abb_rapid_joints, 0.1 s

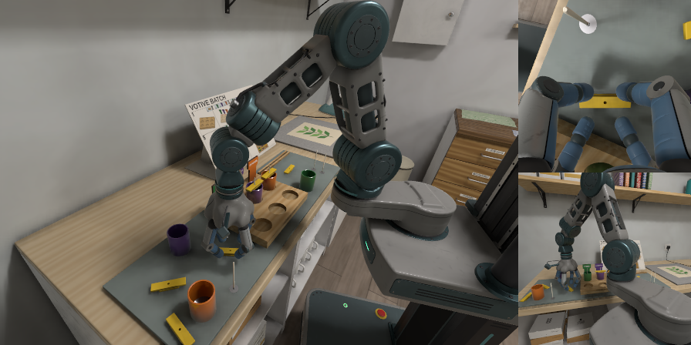R joints -8 -19 16 125 0 39 60, 504 165 45, 0 0 -100, 84 -55 0, 45, tips 0 -31 158, 33 0 158, 0 33 158, -33 0 158. Torso joints 572. Camera 357 580 520, 17 -84 -52, -97 -23 5
MoveAbsJ [-8.1,-18.8,15.6,125.5,0.1,38.9,59.9], vmax, fine, tool0;
g_MoveTo 45.2;
Set_thumb [0.0,-31.5,157.8];
Set_index [32.5,0.0,157.6];
Set_middle [0.0,32.7,157.6];
Set_ring [-32.6,0.0,157.5];
Set_torso [572.2];

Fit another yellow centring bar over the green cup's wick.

MoveAbsJ [-8.2,-18.7,17.3,125.9,0.1,36.7,59.9], vmax, fine, tool0;
g_MoveTo 35.9;
Set_thumb [0.0,-25.6,157.8];
Set_index [27.6,0.0,157.6];
Set_middle [0.0,27.8,157.6];
Set_ring [-27.7,0.0,157.5];
